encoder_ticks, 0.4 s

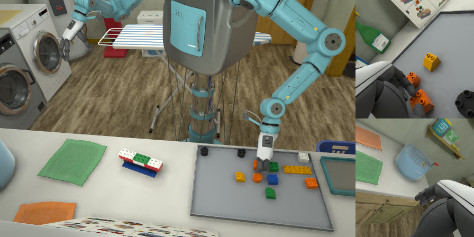R joints 30 45 -18 116 38 -89 30, 476 -308 282, 0 0 -100, 100 0 0, 96, tips 15 -12 123, 21 106 124, 4 106 125. L joints -43 52 4 105 2 -40 76, 242 503 21, 0 0 -100, -82 -58 0, 9, tips 18 -28 106, 18 -60 108, 7 -43 74. Torso joints 508. Base. Camera 823 729 794, -48 -56 -68, -73 68 -5
2385,2561,1844,3366,2484,1036,2392,96,15,-12,123,21,106,124,4,106,125,1560,2640,2091,3246,2076,1594,2911,9,18,-28,106,18,-60,108,7,-43,74,508,0,0,2048

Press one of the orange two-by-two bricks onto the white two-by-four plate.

2385,2562,1845,3366,2485,1036,2392,96,15,-12,123,21,106,124,4,106,125,1534,2655,2117,3286,2091,1568,2913,0,19,-37,103,20,-53,103,7,-43,69,508,0,0,2048
